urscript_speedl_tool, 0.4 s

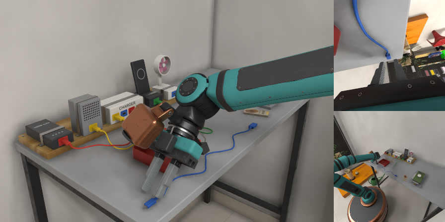R -29 397 525, -45 71 -54, 77 0 -64, 26. Camera 431, 0 39 92, 100 0 0

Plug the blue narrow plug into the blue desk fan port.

speedl(in_tool([0.017, 0.001, 0.019, 0.00, 0.00, 0.00]), a=5)
rq_move(196)
